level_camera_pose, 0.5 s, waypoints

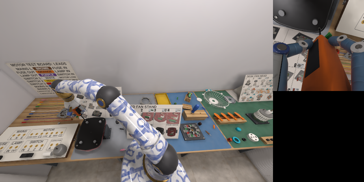R -419 578 361, -4 100 -1, -98 -3 19, 37, tips 0 -21 145, 26 15 145, -26 11 145. Base. Head -15 45. Camera 1612, 0 71 71, 100 0 0
R395645340496600499402497519037t500500500i500500500m500500500 B500500500 E500500

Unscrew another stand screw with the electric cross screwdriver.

R395647340497600498402498519022t500515493i476487490m522491490 E501500
